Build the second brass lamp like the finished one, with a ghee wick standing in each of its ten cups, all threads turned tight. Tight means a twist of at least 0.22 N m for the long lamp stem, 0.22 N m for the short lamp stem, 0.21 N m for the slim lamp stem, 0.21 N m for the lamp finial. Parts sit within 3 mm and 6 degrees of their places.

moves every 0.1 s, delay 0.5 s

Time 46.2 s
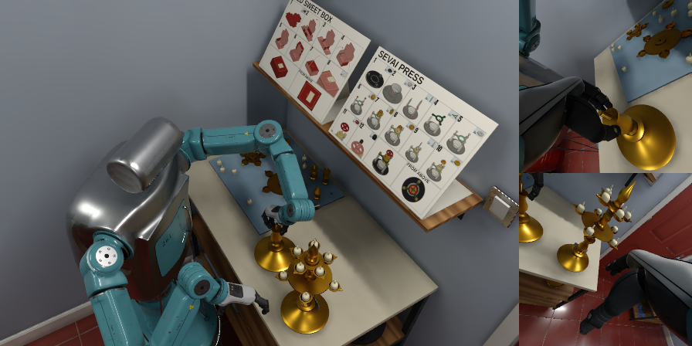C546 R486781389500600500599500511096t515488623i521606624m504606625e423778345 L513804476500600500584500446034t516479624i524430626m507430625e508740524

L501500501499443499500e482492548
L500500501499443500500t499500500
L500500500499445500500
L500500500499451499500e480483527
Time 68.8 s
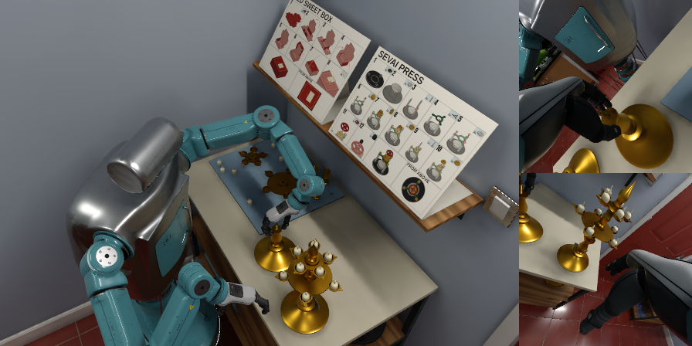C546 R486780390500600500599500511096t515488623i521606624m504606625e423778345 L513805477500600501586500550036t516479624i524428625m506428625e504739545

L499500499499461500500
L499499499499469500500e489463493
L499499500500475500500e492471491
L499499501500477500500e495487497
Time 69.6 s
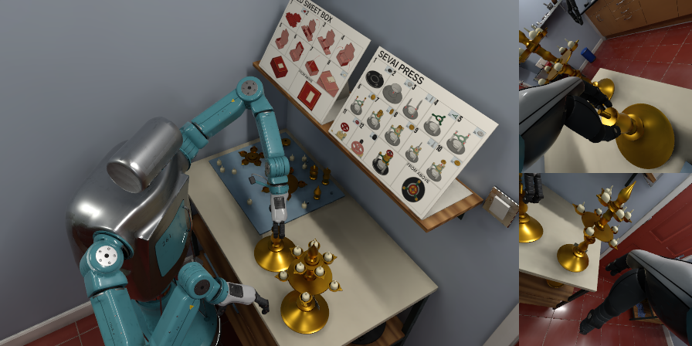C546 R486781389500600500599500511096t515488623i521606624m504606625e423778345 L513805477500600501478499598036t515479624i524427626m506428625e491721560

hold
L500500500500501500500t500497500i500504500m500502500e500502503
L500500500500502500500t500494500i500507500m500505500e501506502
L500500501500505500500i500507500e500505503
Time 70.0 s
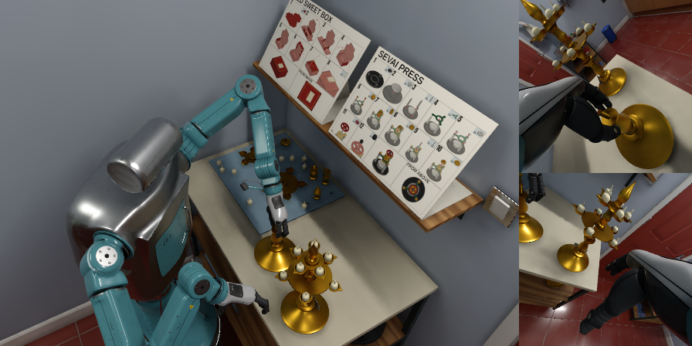C546 R486781390500600500599500511096t515488623i521606624m504606625e423778345 L513804476500600500455500589036t515479624i524427626m506428625e491722562

L501501501500509500500t500500499i500502500m500505500e500505504
L501501500501517500500t500495499i499504499m500501500e502510505
L500501500501524500500t500489498i499507498m500503499e504521508
L500501500500527500500t500485497i499509498m500504498e506531508
L500501501500530500500e508534506
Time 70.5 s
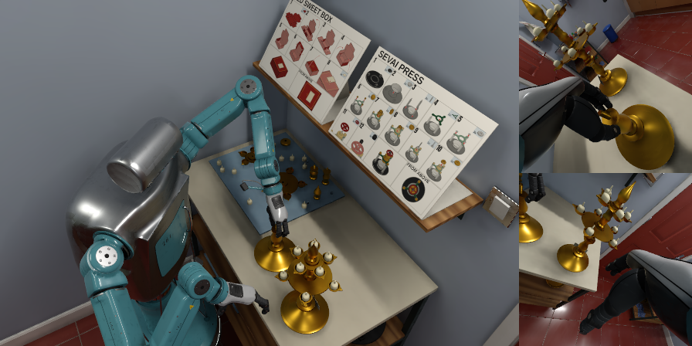C546 R486780390500600500599500511096t515488623i521606624m504606625e423778345 L513804476500600500457500590031t515477625i524431626m506431625e491724562

L500501500500538500500i499508498e511537497
L500500500500547500500m500505498
L500500500500552500500
L500501500500554500500
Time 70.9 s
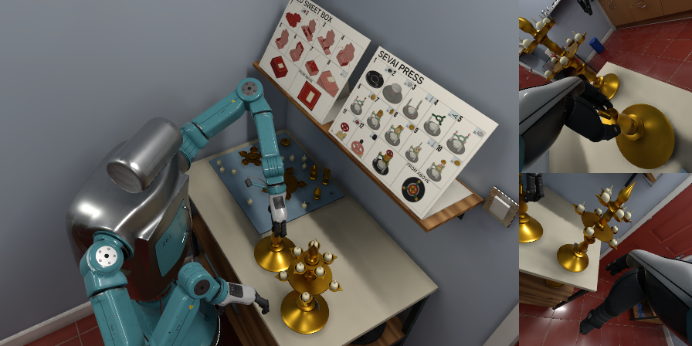C546 R486781390500600500599500511096t515488623i521606624m504606625e423778345 L513804476500600501483499598030t516476625i524432626m506432625e493732565

L500501500500555500500
L500500500500555500500e518505454
L500500500500555500500
L500500500500555500500e510496454
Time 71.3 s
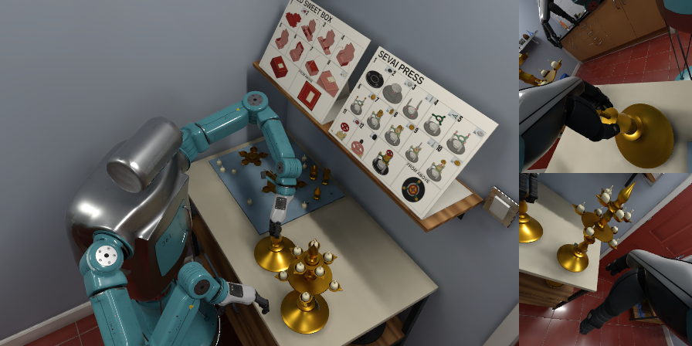C546 R486780390500600500599500511096t515488623i521606624m504606625e423777345 L513804477500600501541499591029t515475624i524431626m506431625e499744559

L500500500501555499500
L500500500501555499500e503493461
L500500500501554499500e501489465
L500500501501554499500e498482472
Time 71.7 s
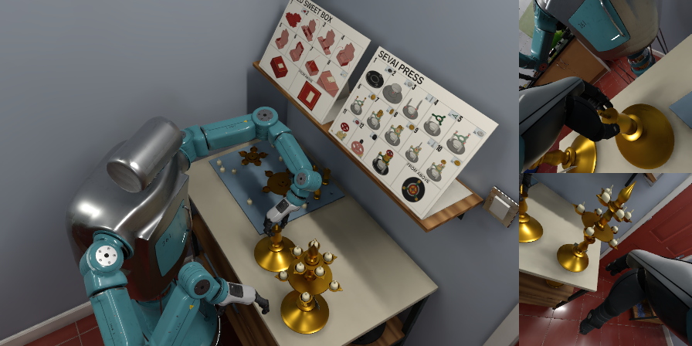C546 R486781390500600500599500511096t515488623i521606624m504606625e424778345 L513805476500600500594500534029t515475624i524431626m506431625e506747541

L500500501500555499500e496476478
L500500501500553499500e496479484
L500500501500535499500
L501500500500514499500
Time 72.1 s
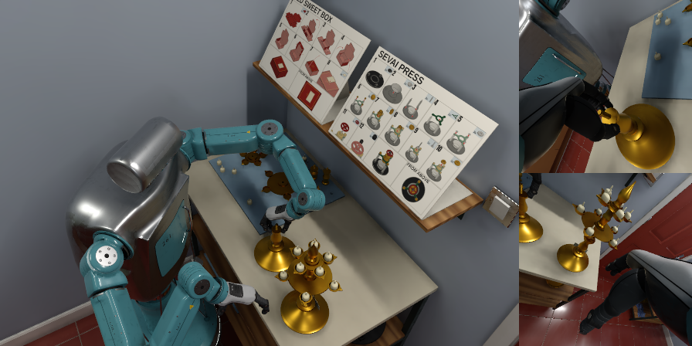C546 R486781390500600500599500511096t515488623i521606624m504606625e423778345 L513805476499600499590501456029t516476624i524431626m506432625e508745524

hold
hold
L500500501500497500500t500490498i499507498m500504499
L500500501500491500500t500496499i500503499m500502499
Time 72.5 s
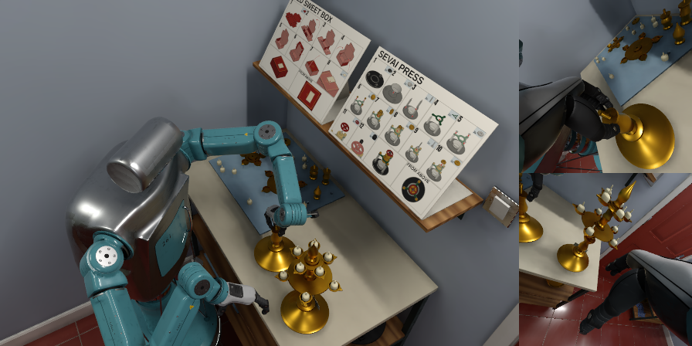C546 R486781389500600500599500511096t515488623i521606624m504606625e423778345 L513805476500600500535500406029t516476624i524431626m506432625e507737517

L500500500500474500500t501500500i500499500m500499500e501503503
L500500500500456500500t501501500i500498500
L501500500500447500500t501501500i500497500m500498500e502506515
L501500501500446500500t501502500i500497500m500498500
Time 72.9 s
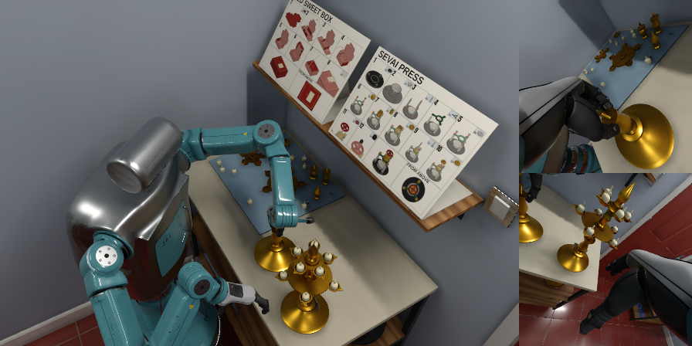C546 R486780390500600500599500511096t515488623i521606624m504606625e423778345 L513805476500600500530500405029t515476624i524432626m506432625e507737517

L500500500500446500500t501502500m500497500e500503528
L500500500500446500500
L500500500500446500500i500499500m500499500e495499540
L500500501499446500500
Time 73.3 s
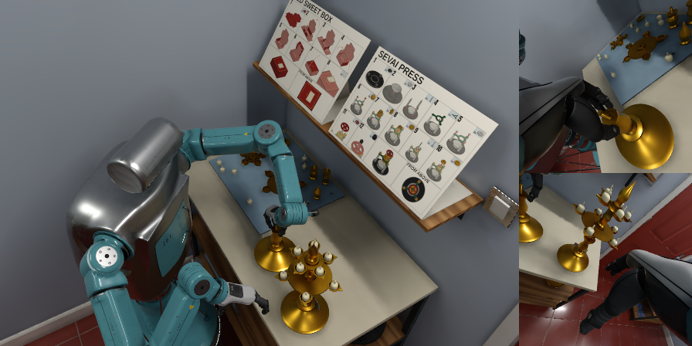C546 R486781389500600500599500511096t515488623i521606624m504606625e424778345 L513805476500600500570500428033t515478624i524430626m506430625e507739521

L500500500499446500500i499500500e488495546
L500500500499446500500
L499500500499446500500e481491544
L499500501499447500500t500499500
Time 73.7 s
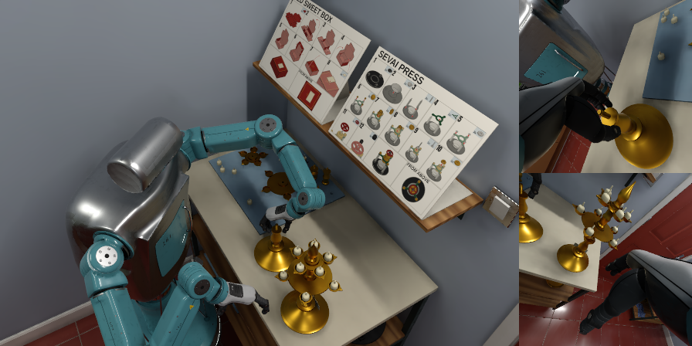C546 R486780390500600500599500511096t515488623i521606624m504606625e423778345 L513805476501600501600499500037t515479624i524427626m506427625e507740535

L499499501499451500500e480493534
L499500500500455499500
L500500499500460499500
L499499499499466500500
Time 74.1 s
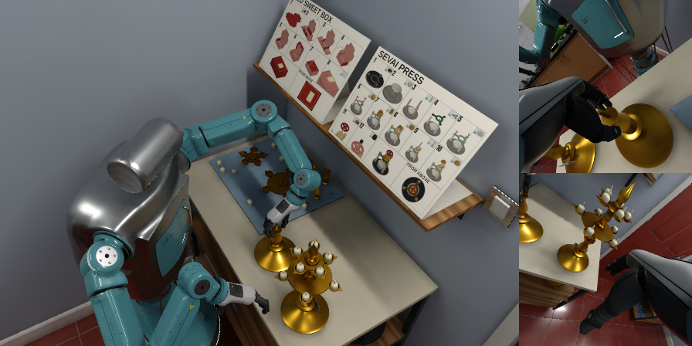C546 R486780390500600500599500511096t515488623i521606624m504606625e423778345 L513805477500600501569499572038t516480624i524427626m506427625e501738554

L498499500499470501500e493483500
L499500500500472501500e497495501
L500500500500479500500
L501499500499489499500
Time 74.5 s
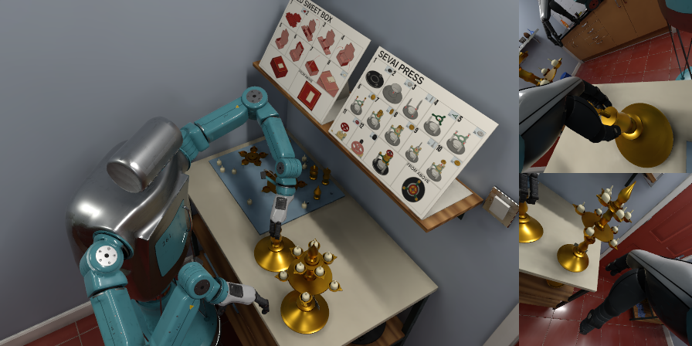C546 R486781390500600500599500511096t515488623i521606624m504606625e423778345 L513805477501600501506499600037t516479624i523427626m506427625e494732564

hold
L500500500500500500500
hold
hold
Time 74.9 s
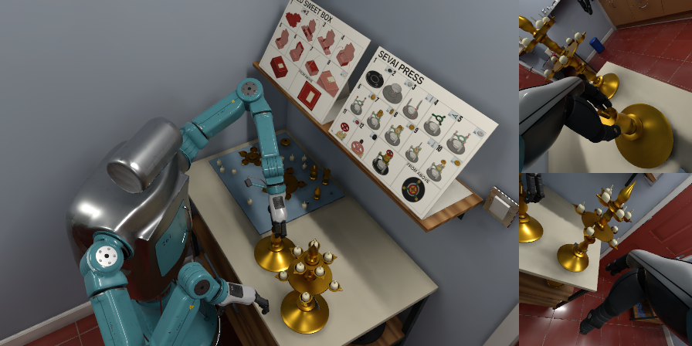C546 R486781390500600500599500511096t515488623i521606624m504606625e423778345 L513805477499600501464499593037t516479624i523427626m506427625e492728564

L500500500500501500500t499497500i500505500m500503500e501505500
L500500500500503500500t499495500i500506500m500504500e500506504
L500500500500506500500t500495500i500506500m500504500e500506504
L501500500500509500500t500501500i500501499m500505500
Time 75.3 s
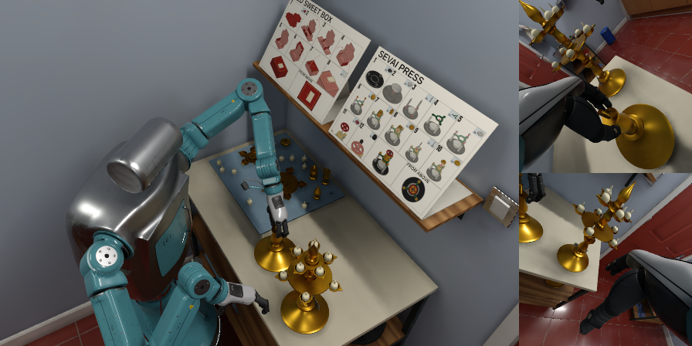C546 R486780390500600500599500511096t515488623i521606624m504606625e423778345 L513805477500600500459500591037t516479624i523427626m506427625e492728565

L501501500500518500500t500494499i500505499m500502500e502515505
L500501500500527500500t500483496i499510498m500505498e505522502
L500500501500532500500t501478494i499512497m500506497
L500500500500537500500t501477493i498513496m500508496
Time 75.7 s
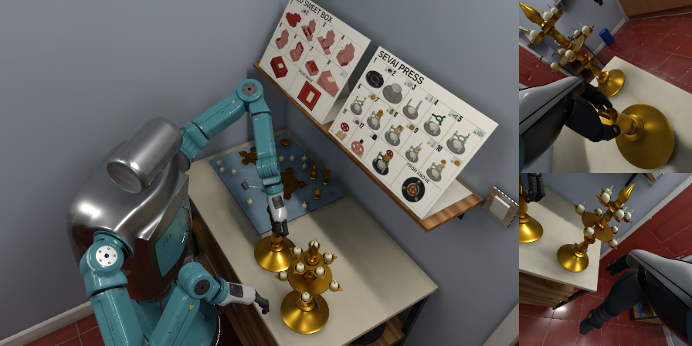C546 R486781390500600500599500511096t515488623i521606624m504606625e423778345 L513805477500600500462500593032t515477625i524430626m506430625e492730565

L500500500500543500500t502475492i498515496m500510496
L500500500500547500500t502474491i498516495m500511496
L500500500500549500500e519510468
L499500500500550500500
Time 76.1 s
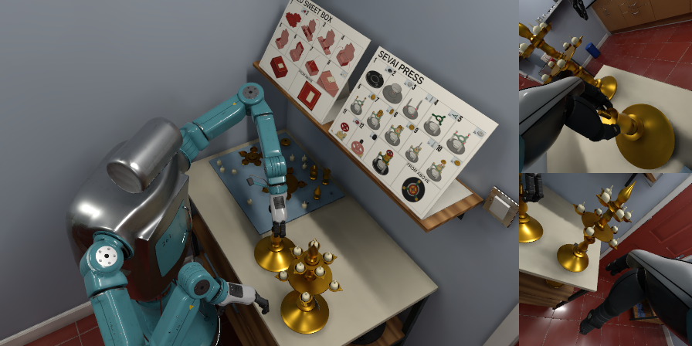C546 R486780390500600500599500511096t515488623i521606624m504606625e423778345 L513805477500600500491500600029t515475624i524431626m506432625e493737566

L499500500500549500500e517505460
L499500500500540500500
L499500500500528499500
L499500501501521499500e505498481
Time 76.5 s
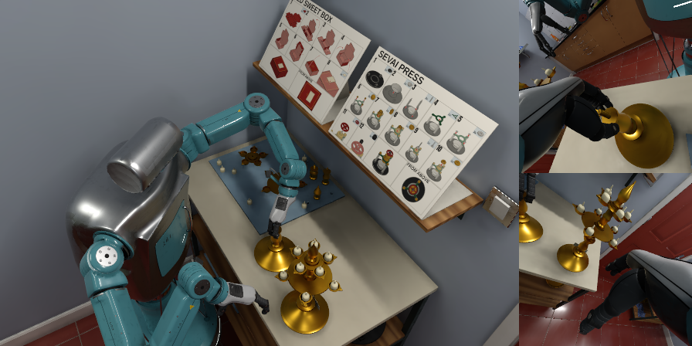C546 R486781390500600500599500511096t515488623i521606624m504606625e423778345 L513805477500600500552500586028t515474624i525431626m506432625e500743556

L499500501501518499500
L500500501501518500500
L500500501500518500500
L500500501500518499500
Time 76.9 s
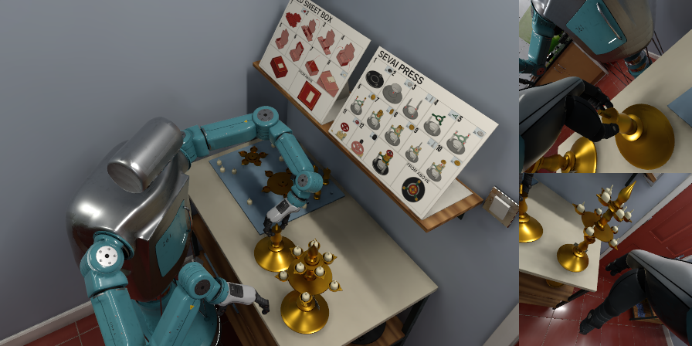C546 R486781389500600500599500511096t515488623i521606624m504606625e423778345 L513805476499600499592501539028t515475624i525432625m506432624e506745543

L500500501501518499500
L500500501501518500500e501496486
L500500501500517500500
L500500502500514499500
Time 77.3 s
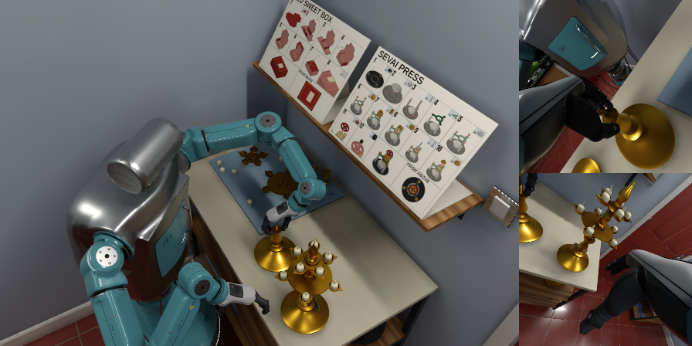C546 R486780389500600500599500511096t515488623i521606624m504606625e423778345 L513805476499600500599501512028t516475624i525432625m506432624e507745536

L500500502500510499500
L500500502501507500500
L501500502501506500500
L501500502500507500500
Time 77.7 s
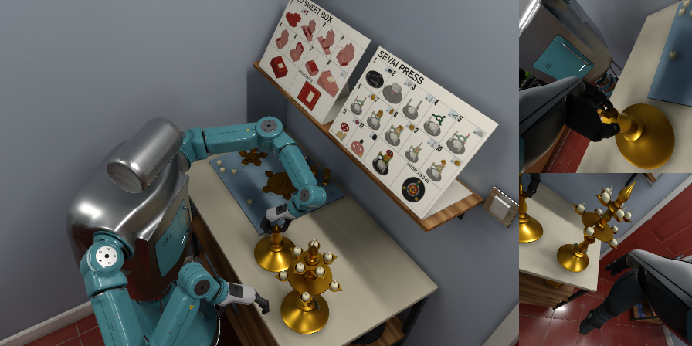C546 R486780389500600500599500511096t515488623i521606624m504606625e423778345 L513805476499600500599501486028t517475624i525432625m506433624e508745530

L501500502500507499500t497473491m500509497
L501500502501506499500
L500500500500499500500
Lt495473491
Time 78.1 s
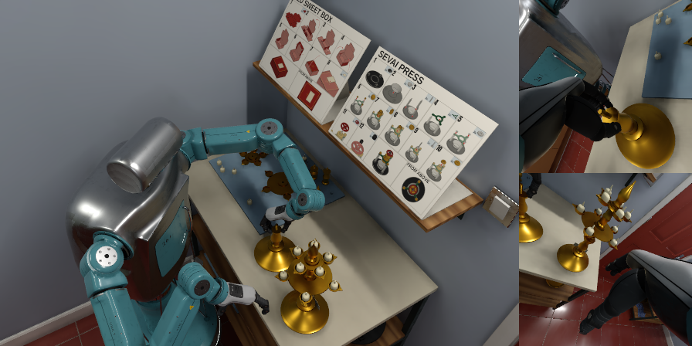C546 R486781389500600500599500511096t515488623i521606624m504606625e423778345 L513805476500600500596500473028t519475624i524432625m506433624e508745528

hold
hold
hold
Lt497480494i498512497m501506498
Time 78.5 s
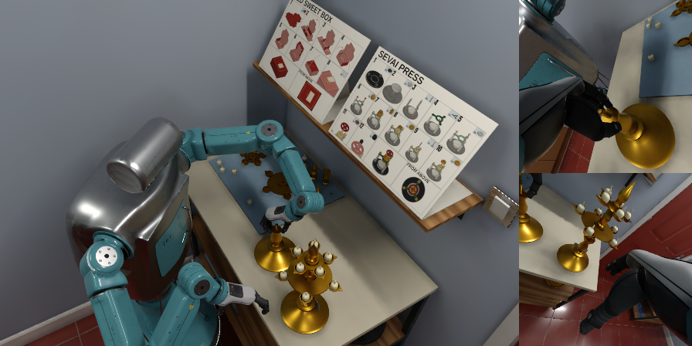C546 R486781389500600500599500511096t515488623i521606624m504606625e423778345 L513805476500600500594500466028t519475624i524431625m505433624e508745527

L500500501500499500500t498493498i499504499m500502499
L500500501500496500500t500501500i500499500m500499500
L500500500500490500500t500501500m500499500
L500500500500474500500t500501500i500498500m500498500
L500500500500457500500t500502500i500498500m500498500e495500534
L500500501500449500500t500505500i500495500m500495500
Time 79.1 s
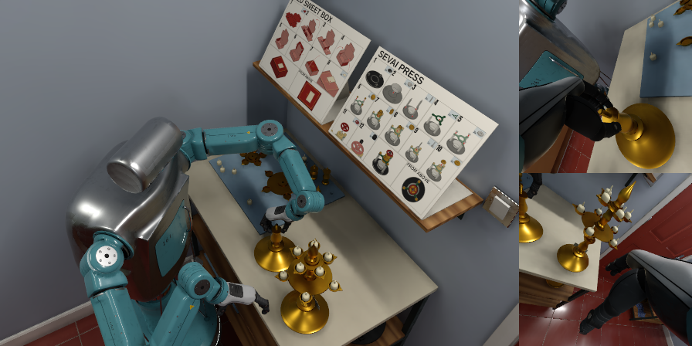C546 R486780390500600500599500511096t515488623i521606624m504606625e423778345 L513805476500600500595500469028t519475624i524431626m506433625e508745528

L500500501499447500500t498507500i500494500m500494500e488497547
L500500500499447500500t497504500i500496500m501495500
L500499500499447500500e482494544
L500499500499447500500
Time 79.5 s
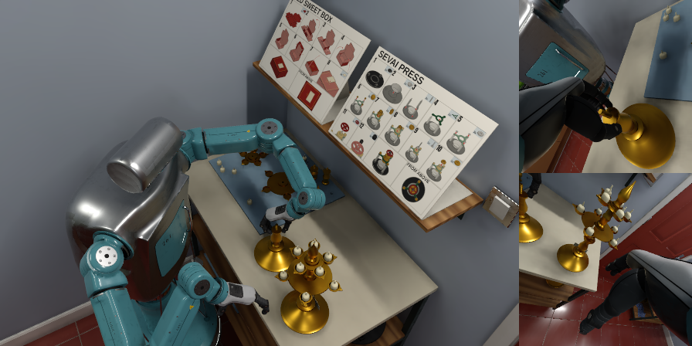C546 R486781389500600500599500511096t515488623i521606624m504606625e423778345 L513805476500600500600500497033t518478624i524429626m505431625e507746535

L500500500499448500500e479488536
L500500500499454500500
L500499499499460500500e487479515
L500499499499463500500
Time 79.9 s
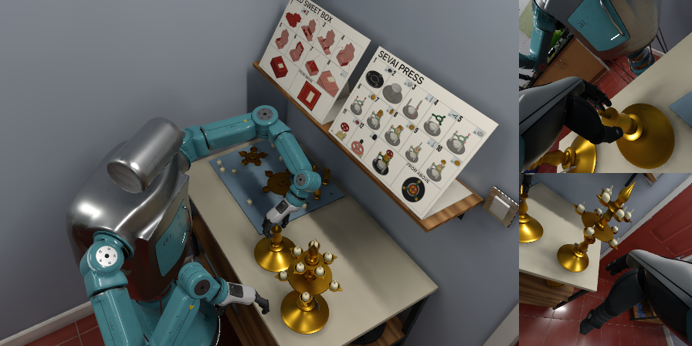C546 R486781390500600500599500511096t515488623i521606624m504606625e423778345 L513805476501600500574499567045t516483624i524423626m506425625e501744554

L499499500500465500500e493486505
L498501500500467501500e497501505
Re502500500 L500501500500467500500e500514505
L500500500500461500500e505526500
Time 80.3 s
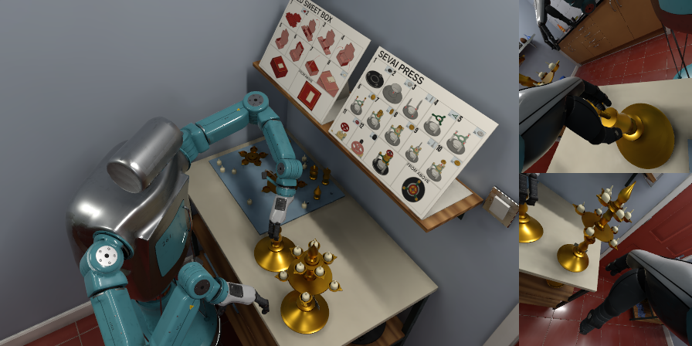C546 R486780390500600500599500511096t515488623i521606624m504606625e423778345 L513805476501600501512499599045t516483624i524423626m506424625e494738565

L501499500499455499500
L502498499499466499500e511511486
L502498498499485499500
hold
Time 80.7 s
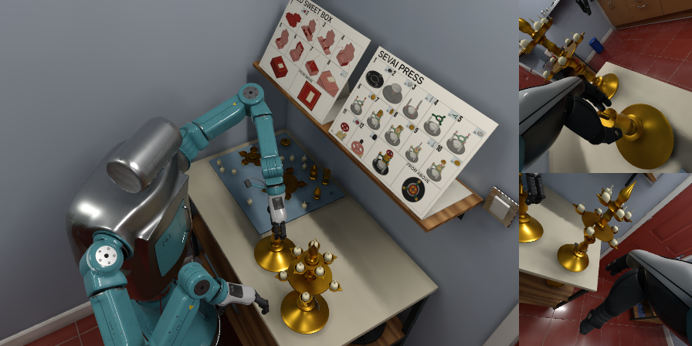C546 R486781389500600500599500511096t515488623i521606624m504606625e423778345 L512805476500600501462499593045t516483624i524423626m506424625e493737567

hold
hold
L499489500t499503500i500497500m500496501
L500476501500499500500t499508500i500491500m500490501
